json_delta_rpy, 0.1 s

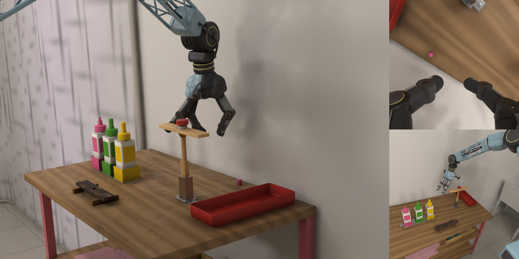R 899 214 174, 13 12 -98, -68 73 0, 33, tips 0 -30 176, 30 122 160, 0 26 178, -30 117 163. Camera 165 -1229 516, 42 88 -21, 90 -44 -5

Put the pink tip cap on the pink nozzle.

{"arm": {"position": {"x": 5.4, "y": -5.4, "z": -8.1}, "rotation": {"roll": 0.3, "pitch": -0.3, "yaw": -2.2}, "ring": {"ring_x": 0.0, "ring_y": -1.3, "ring_z": 1.0}}}
